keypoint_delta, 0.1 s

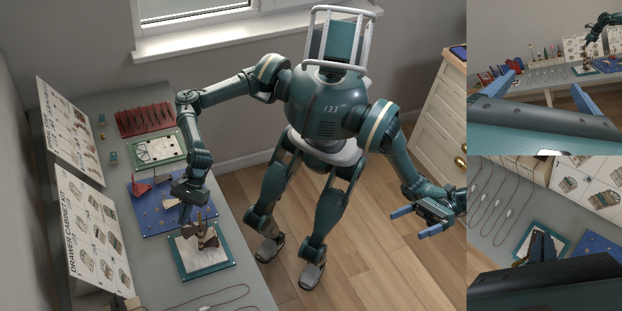R -113 1228 878, -23 84 -49, -91 0 43, 3. L 547 1124 807, -91 7 -40, -34 41 84, 110. Base. Camera 1411, 3 73 69, 100 -4 0

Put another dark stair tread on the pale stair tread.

R499501500506501498498501502 B500500500
